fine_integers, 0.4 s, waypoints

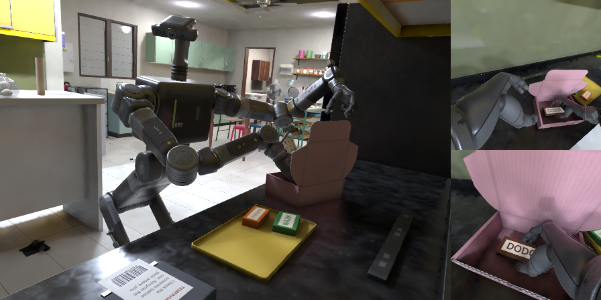R 549 160 30, 12 52 -85, 97 -23 0, 44, tips 15 16 124, 24 75 126, 7 75 126, -10 42 56, -22 42 51. L 538 366 282, -4 -67 -74, -100 5 0, 60, tips 15 -9 124, 24 -84 126, 6 -84 125, -10 -40 66, -21 -39 60. Base. Camera 999 -776 371, -65 73 -23, 73 68 8
54860,16016,3046,-21342,-16917,-6147,4407,1545,1633,12436,2383,7535,12558,656,7545,12552,-1044,4221,5590,-2205,4183,5099,53755,36619,28189,17397,-18323,6678,5994,1507,-930,12440,2360,-8412,12559,577,-8435,12534,-1008,-4030,6583,-2142,-3900,5978,0,0,0

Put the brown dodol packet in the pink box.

54869,15928,2515,-21359,-16914,-6136,4992,1517,1285,12453,2394,7889,12568,660,7845,12583,-1044,4121,5590,-2149,4143,5133,53740,36628,28193,17404,-18326,6672,5993,1523,-880,12437,2354,-8370,12558,578,-8445,12533,-1013,-4036,6564,-2110,-3937,5968,5,-2,-1
